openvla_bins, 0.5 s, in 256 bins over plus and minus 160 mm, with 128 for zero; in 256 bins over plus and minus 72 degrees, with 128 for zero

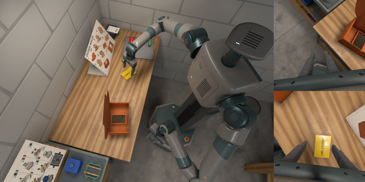R -76 -182 1434, -14 51 85, -63 -71 32, 97. L 90 343 1139, -34 52 79, -66 -72 19, 36. Base. Camera 1329, 4 -43 -90

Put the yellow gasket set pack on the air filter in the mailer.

128 124 162 128 126 124 192 128 128 128 128 128 128 71 128 128 128
